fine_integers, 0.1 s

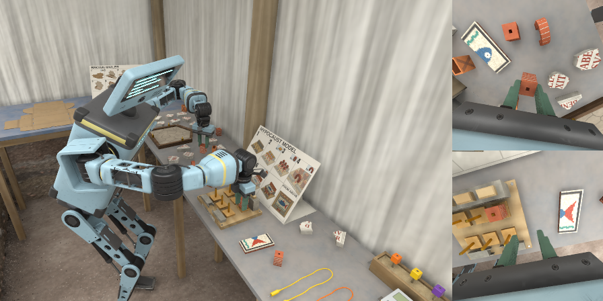R 612 -181 958, 0 0 -100, 56 -83 0, 38. L 387 308 955, 0 1 -100, -96 29 0, 30. Base. Camera 602 -1155 1738, -5 87 -48, 100 8 4
61245,-18105,95777,30006,9220,32,3833,38731,30777,95493,-18695,25147,75,2970,0,0,0

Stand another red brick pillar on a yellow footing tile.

60507,-22346,95662,30017,9216,4,3833,40364,25467,96190,-17357,26141,3,2155,-9,9,1
